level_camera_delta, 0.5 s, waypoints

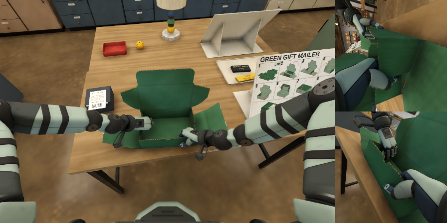R 60 639 287, -35 93 -12, -56 -11 82, 0, tips 24 41 100, 18 49 105, 4 42 102, -10 40 100. L -104 636 378, -5 84 54, -100 -2 -5, 0, tips 17 -39 101, 17 -48 105, 3 -45 102, -10 -42 100. Base. Head 0 54. Camera 665, 0 81 58, 100 0 0

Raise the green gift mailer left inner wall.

R501503501499500499500t496523484i498479490m500499500r500500500 L486505496524500503501t499479488i499525486m501504498r501503499
